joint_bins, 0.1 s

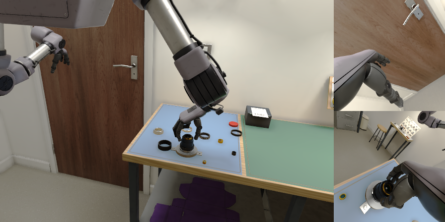R joints -19 38 102 72 -91 -106, 232 -371 70, 1 0 -100, -36 93 0, 54, tips 15 12 124, 24 81 126, 5 81 125, -11 40 66, -27 38 59. L joints -13 8 128 -11 -68 2, 419 353 252, 17 30 -94, -98 -2 -18, 96, tips 15 12 123, 26 -105 124, 5 -106 125, -16 -106 122, -40 -102 103. Torso joints 699. Base. Camera -592 -474 544, 89 21 -40, 25 -97 5

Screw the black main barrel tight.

128 128 128 128 128 128 140 128 129 128 128 127 128 128 127 128 128 128 128 128 128 128 128 128 128 128 128 128 255 128 128 128 128 128 128 128 128 128 128 128 128 128 128 128 128 128 128 128
